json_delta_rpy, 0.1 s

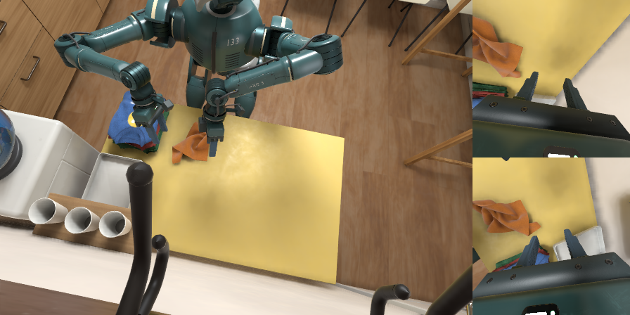R 470 -108 997, 38 24 -90, 93 -10 36, 51. L 472 64 984, 42 0 -91, 85 34 40, 51. Base. Camera 776 160 1796, -33 -1 -94, -19 98 6

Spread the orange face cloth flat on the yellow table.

{"right": {"position": {"x": -0.2, "y": -0.1, "z": -1.2}, "rotation": {"roll": -0.3, "pitch": 0.0, "yaw": 0.8}}, "left": {"position": {"x": 0.0, "y": -0.4, "z": -1.5}, "rotation": {"roll": -0.2, "pitch": 0.3, "yaw": -0.2}}}
